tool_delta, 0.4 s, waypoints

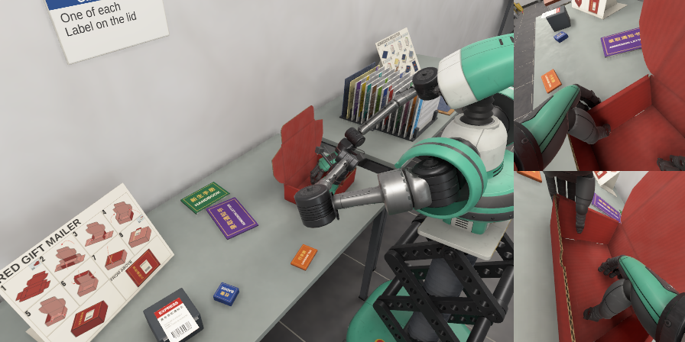R 236 913 1149, -2 100 0, -98 -2 -21, 83, tips 15 -3 124, 21 95 126, 4 96 125, -13 96 121, -27 96 107. L 158 891 1009, -12 92 37, 72 -17 67, 33, tips 17 -23 124, 21 -70 125, 4 -72 125, -13 -69 121, -28 -71 109. Base. Camera 930, -3 59 81, 100 6 0

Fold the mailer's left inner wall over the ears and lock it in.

R500498512497501501485t506509501i500499500m500499500r500500500l500501499 L499495503503500500475t499487497i500507498m500505500r500504500l500504500 B500500500
